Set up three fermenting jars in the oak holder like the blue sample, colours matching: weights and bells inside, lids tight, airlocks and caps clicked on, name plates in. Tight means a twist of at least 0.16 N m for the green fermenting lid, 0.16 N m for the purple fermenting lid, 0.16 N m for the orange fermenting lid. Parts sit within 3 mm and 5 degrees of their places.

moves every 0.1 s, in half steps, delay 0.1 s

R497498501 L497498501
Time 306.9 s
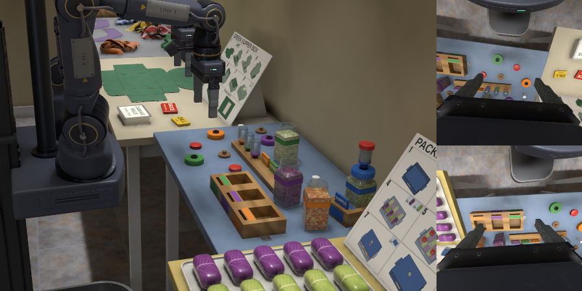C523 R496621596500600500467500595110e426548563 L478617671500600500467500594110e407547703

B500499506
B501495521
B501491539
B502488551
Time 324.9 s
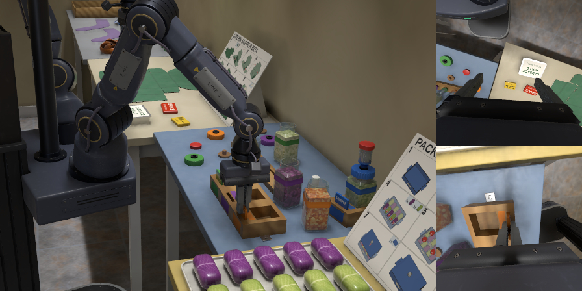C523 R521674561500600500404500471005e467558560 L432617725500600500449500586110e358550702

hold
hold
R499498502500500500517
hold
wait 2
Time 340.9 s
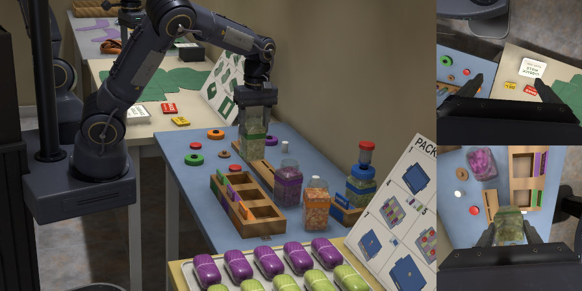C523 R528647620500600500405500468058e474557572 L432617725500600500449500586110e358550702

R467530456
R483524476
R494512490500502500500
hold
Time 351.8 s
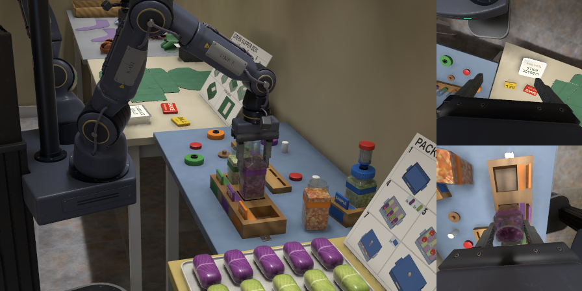C523 R527657588500600500404500471058e466555566 L432617725500600500449500586110e358550702

R498506499
R497506501
R497508501
R498506499
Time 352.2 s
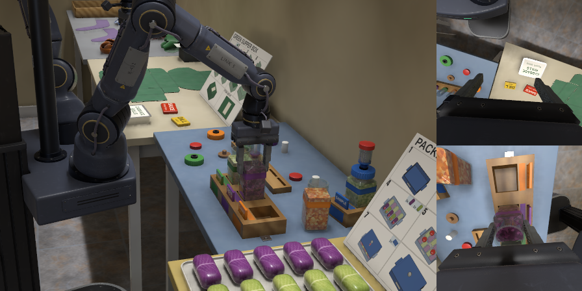C523 R527659588500600500404500471058e467555566 L432617725500600500449500586110e358550702

R498506499
R498506499
R497508501
R497508501500498500500
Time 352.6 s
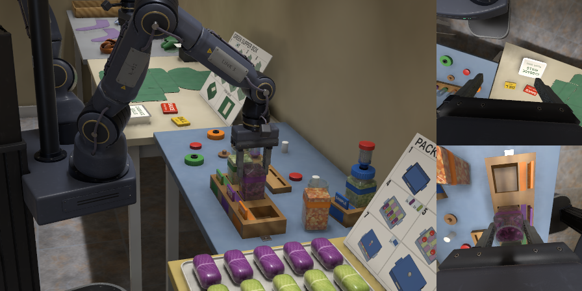C523 R527662587500600500404500471058e468556565 L432617725500600500449500586110e358550702

R497506501
R498506499
R498506499
R498504499
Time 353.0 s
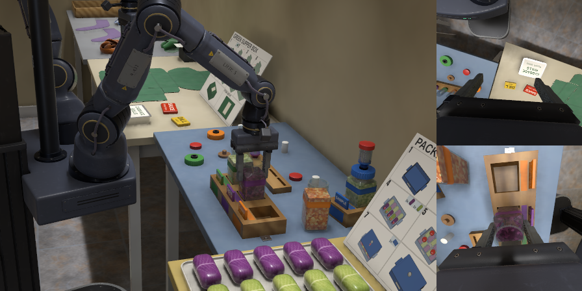C523 R527664588500600500404500471058e470557565 L432617725500600500449500586110e358550702

hold
hold
R498496499
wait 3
R497498501500500500518
hold
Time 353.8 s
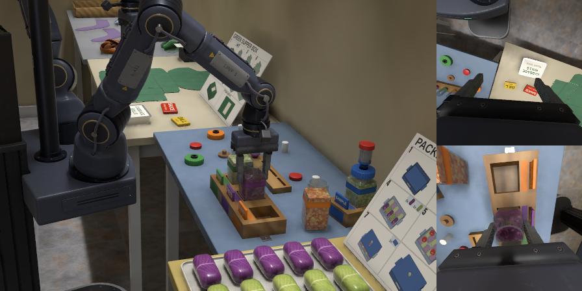C523 R527665587500600500404500471058e470557565 L432617725500600500449500586110e358550702

hold
hold
hold
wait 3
R498478499
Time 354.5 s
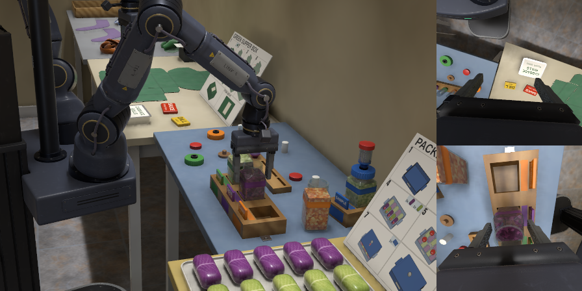C523 R527665588500600500404500471076e470557565 L432617725500600500449500586110e358550702

R498456499500502500500
R501434498501510498500
R507428495500522500500
R529440483500546500500
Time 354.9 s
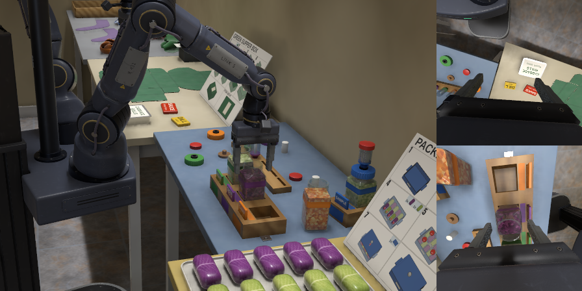C523 R528657587500600500403500474076e466555566 L432617725500600500449500586110e358550702

R550464472500570500500
R561480464500580500500
R566486464500584500500
R565492466500582500500
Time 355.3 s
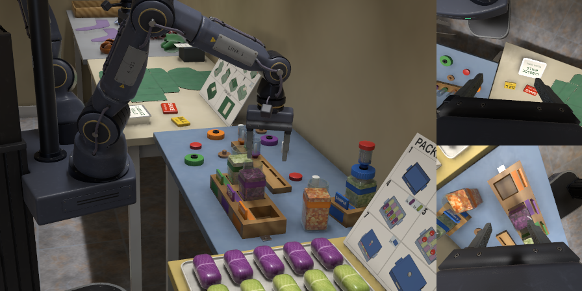C523 R537647582500600500402500520076e468555566 L432617725500600500449500586110e358550702

R563496465500582500500
R564498463500582500500
R566502464500582500500
R565508466498582499500
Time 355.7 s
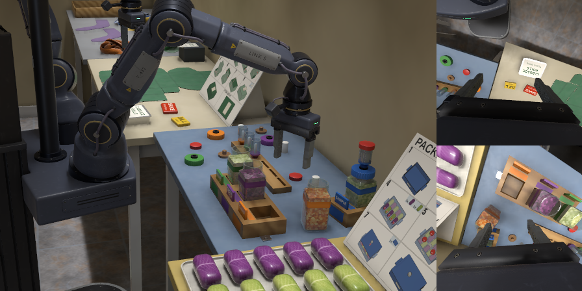C523 R552646575500600500432500573076e478561568 L432617725500600500449500586110e358550702

R559514468498580499500
R541518476501564498500
R526520484501546498500
R511512492498524499500
